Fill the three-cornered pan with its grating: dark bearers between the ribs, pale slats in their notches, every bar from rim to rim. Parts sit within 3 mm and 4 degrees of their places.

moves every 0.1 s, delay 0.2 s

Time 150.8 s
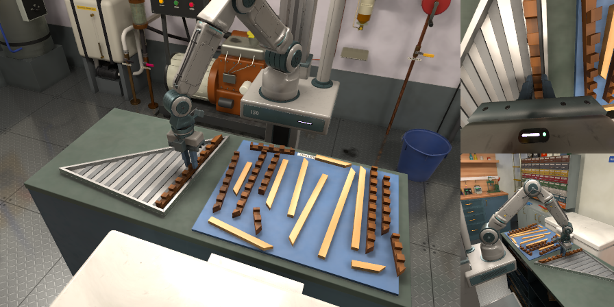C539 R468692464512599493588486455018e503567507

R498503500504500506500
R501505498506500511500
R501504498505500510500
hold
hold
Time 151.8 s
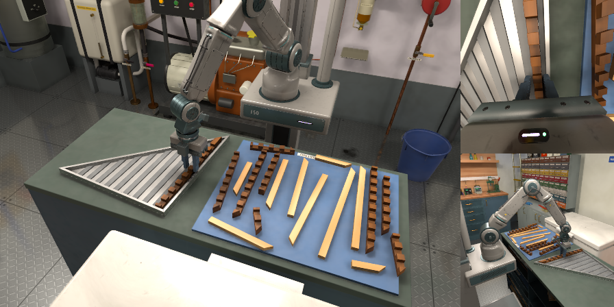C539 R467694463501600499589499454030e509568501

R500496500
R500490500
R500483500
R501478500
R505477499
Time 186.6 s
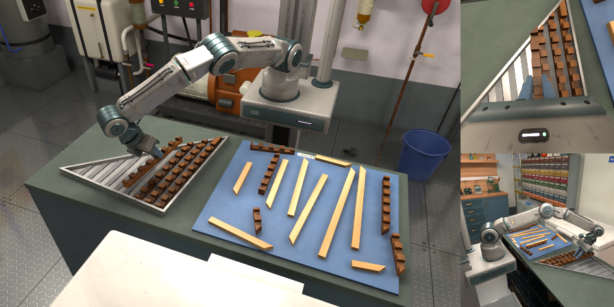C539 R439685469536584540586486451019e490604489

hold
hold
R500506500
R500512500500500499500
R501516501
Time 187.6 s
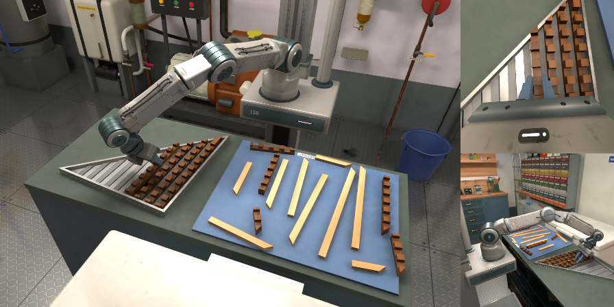C539 R438693470535584542588486455019e488610488

R498503499503500506500
R500504499506500512500e519496485
R500504499505500511500
R499502499
hold
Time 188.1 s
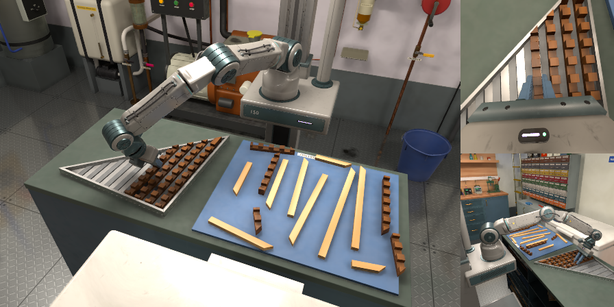C539 R438695469527585546589497454019e490611486

hold
R499502499500500500512
hold
R499501500
hold
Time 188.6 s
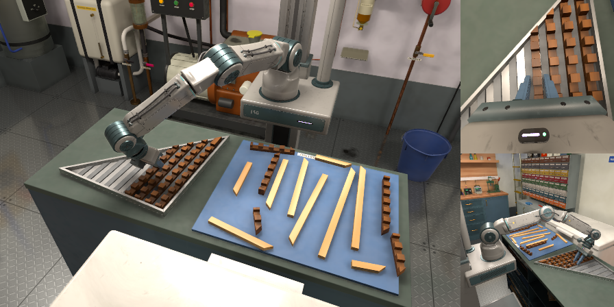C539 R438695469525585547589498455031e492611484

R500495500
R500490500
R500482500
R500476501
R505475499
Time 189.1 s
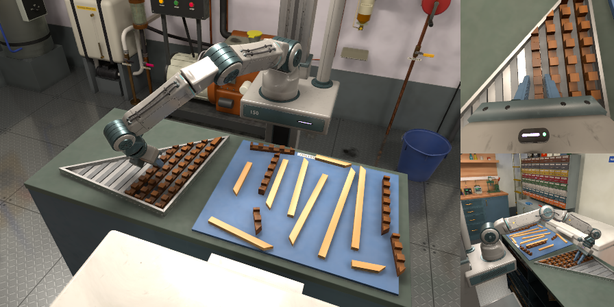C539 R438693469525585547589498454031e492610484

R513480497499500501500
R525486494498499501500
R535491492498499501500
R544495490498499501500
R551498488497499501500
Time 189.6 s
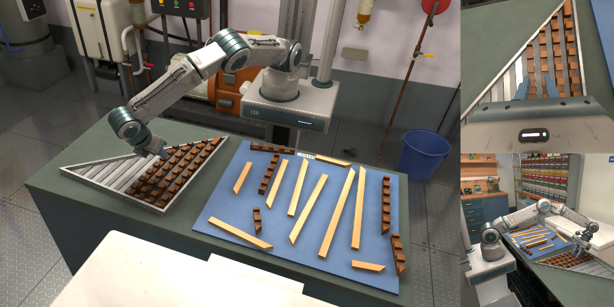C539 R444683468524586545589499455031e498600484

R556499487497499501500e542472494
R557499486497499501500
R557500486498499501500
R557500486497499501500
R556500487497499501500
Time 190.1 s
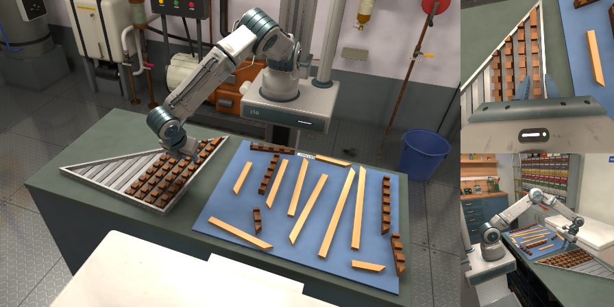C539 R470682461521588542590499457031e517585482

R557500487497499501500
R557500486497499501500
R557500486497499501500e535487504
R556500486498499501500
R556500487498499501500
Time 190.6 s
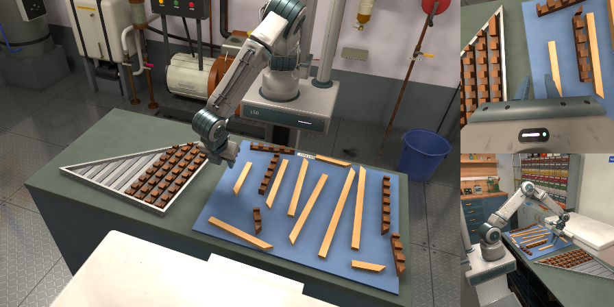C539 R499682455519591538591499459031e534575484

R556500487497499501500
R557500487497499501500
R557500486497499501500
R557500486497499501500
R557500486497498501500e530498505
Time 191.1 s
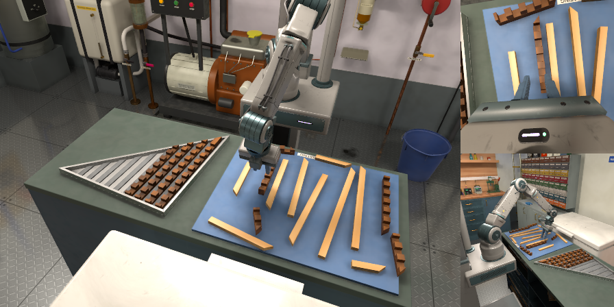C539 R530682448515593534592499461031e553570487

R557500487497498501500e531500505
R557500486497499501500
R556500487497499501500
R556500487497499501500
R557500486497499501500
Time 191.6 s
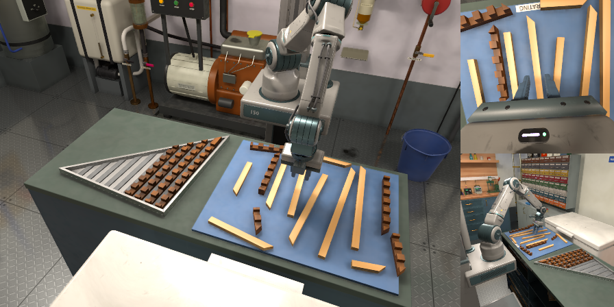C539 R559682441513595529593499463031e567569490

R557500486497499501500
R557500486497499501500
R557501487497499501500e528511502
R557501487497499501500e528514501
R555502487497499501500e526515500
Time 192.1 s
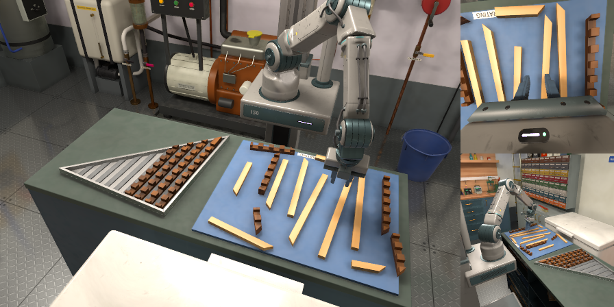C539 R585682435510596525593500464031e577572491

R551504487497499500500e524516499
R544505489497499500500
R537507491498499500500
R528508493498499501500
R520508495
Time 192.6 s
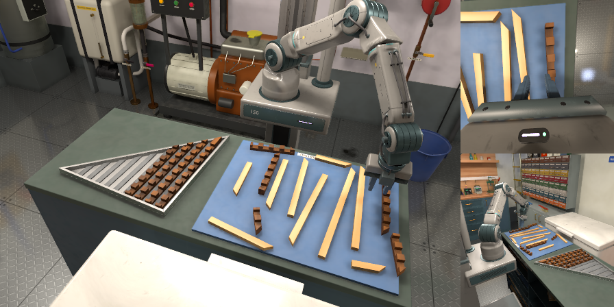C539 R610684429508597521594499466031e590580491

R512505498
hold
hold
hold
R500500500
R500501499
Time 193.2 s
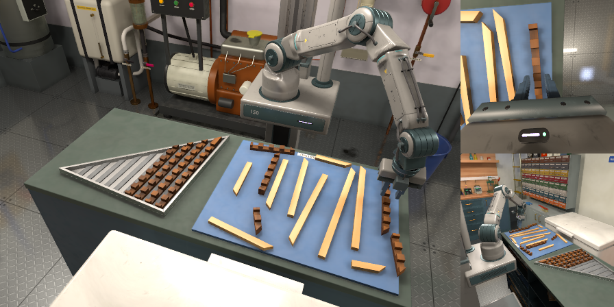C539 R617687427508598520594500467031e595585490

R499506499
R499512499
R499516499
R499516500
R499511500
R500506500500500500470
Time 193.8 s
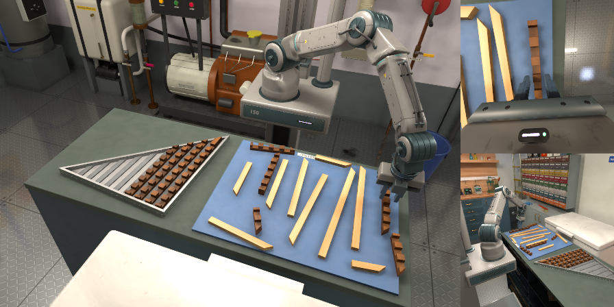C539 R617692427508598520594500467031e595588488

hold
R500501500
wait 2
R500495500
R500488500
R500480500
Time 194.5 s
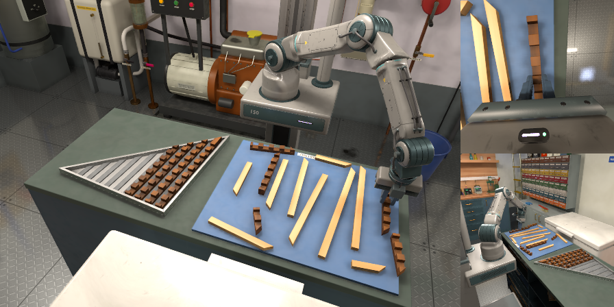C539 R617694427508598520594500467018e595588487

R498476501499502500500
R491478502500507500500
R480482504500513500500
R467489506501521500500
R457493509501526501500
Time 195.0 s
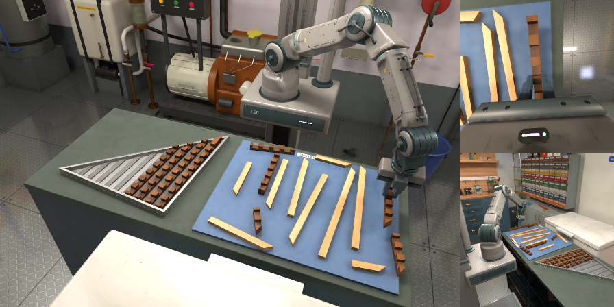C539 R616685427508598519593499463018e594583490

R448497511501528501500e483480509
R443499512501528501500e482481508
R439499512501529501500
R438499512501529501500
R438500512501529501500
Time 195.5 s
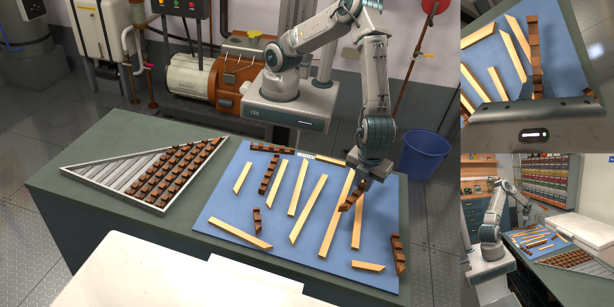C539 R594682431515598516570501428018e585573494

R439500512501528501500
R440500512501528501500
R439499512501528500500e479493499
R439500512501529500500
R439500512502529500500
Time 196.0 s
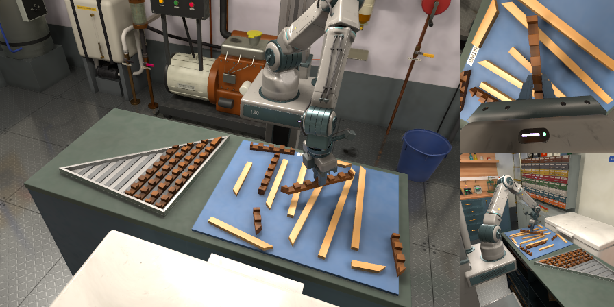C539 R561682438520598508522504402018e571565495

R440500513502528500500
R439499512501528500500
R439500512501528500500
R439500512501528500500e476504492
R439500513501528500500e477506491
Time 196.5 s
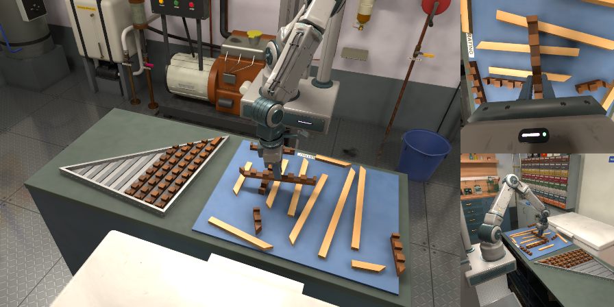C539 R533682443522597501477506403018e561564493

R440499512501529500500
R439500512501529500500
R439500512501528499500
R439500512501528499500
R440499512501528499500
